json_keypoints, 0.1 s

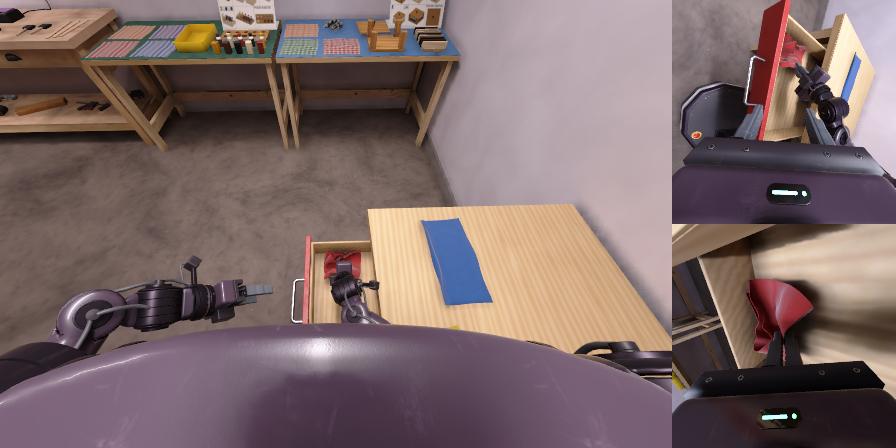R 399 -23 730, 56 2 -83, -83 -3 -56, 4. L 267 193 929, 29 -60 -74, 16 -73 66, 60. Base. Head 0 58. Camera 121 2 1499, 53 0 -85, 0 -100 0
{"right": {"points": [331.7, -25.5, 829.3, 408.3, -23.0, 736.2, 388.8, -23.7, 723.1]}, "left": {"points": [231.8, 265.4, 1017.5, 273.3, 163.7, 954.9, 260.6, 222.1, 902.2]}, "base": [0.0, 0.0, 0.000], "head": [0.000, 1.014]}

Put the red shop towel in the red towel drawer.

{"right": {"points": [314.5, -26.5, 815.0, 394.1, -24.0, 724.3, 373.4, -24.8, 709.7]}, "left": {"points": [231.8, 265.3, 1017.7, 273.3, 163.6, 955.0, 260.6, 222.1, 902.4]}, "base": [-0.3, 0.0, 0.000]}
